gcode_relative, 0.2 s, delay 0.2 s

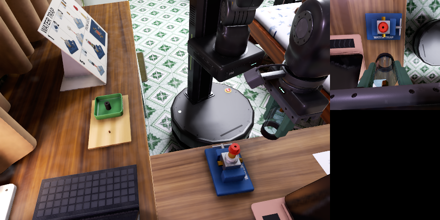R 575 -328 951, 0 1 -100, -97 26 0, 40. Camera 730 -655 1335, -61 26 -75, 45 89 -6

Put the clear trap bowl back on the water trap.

G91 G1 X-8.3 Y-26.5 Z-2.7 A0.3 B0.1 C20.3 S30.3
